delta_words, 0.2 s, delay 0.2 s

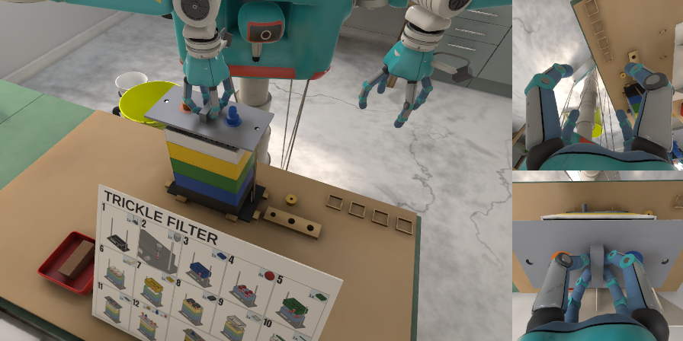R -75 396 500, 1 100 1, 39 1 -92, 20, tips 0 -17 123, 16 0 123, 0 16 122, -17 0 122. L 289 367 499, 0 100 -1, 3 -1 -100, 95, tips 0 56 123, 52 0 123, 0 -52 123, -53 0 123. Base. Camera 702, 4 76 65, 100 -5 0

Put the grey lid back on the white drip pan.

R down 2 close 15t500517491i477498486m499478487r523498487 L right 0 close 29t500488500i481500500m500519500r519500500 B500500500
